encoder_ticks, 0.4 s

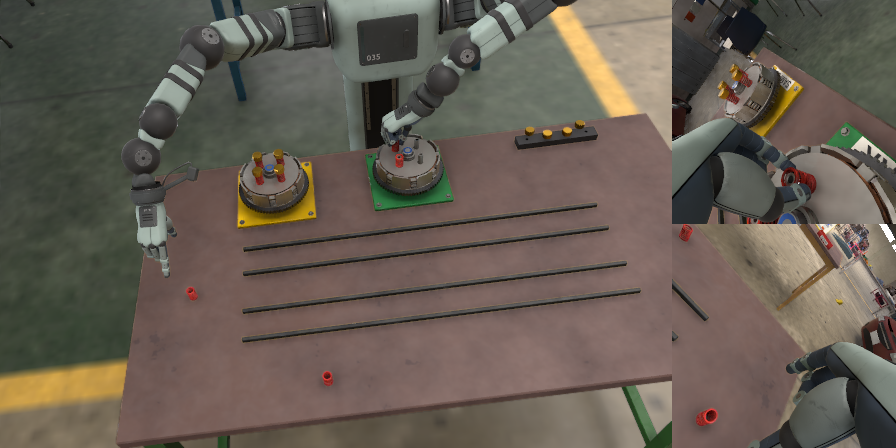R joints 125 45 28 47 35 -34 -65, 624 -520 157, 0 0 -100, 100 -6 0, 60, tips 12 -10 103, 13 89 104, 5 37 63, -9 34 56. L joints 129 27 57 129 20 -10 -74, 337 -17 103, 0 -1 -100, 1 100 -1, 5, tips 13 -28 104, 13 -53 105, 6 -38 52, -8 -36 47. Torso joints 663. Base. Camera 1333 -176 1052, -63 -1 -78, 10 99 -9
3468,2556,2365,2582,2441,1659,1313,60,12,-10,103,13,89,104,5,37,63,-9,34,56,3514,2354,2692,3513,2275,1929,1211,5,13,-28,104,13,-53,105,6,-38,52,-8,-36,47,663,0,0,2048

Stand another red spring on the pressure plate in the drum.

3420,2584,2382,2618,2394,1713,1327,42,13,3,104,13,75,105,5,37,62,-9,34,55,3513,2354,2692,3513,2275,1929,1210,7,13,-27,104,13,-55,105,6,-38,52,-8,-36,47,663,0,0,2048
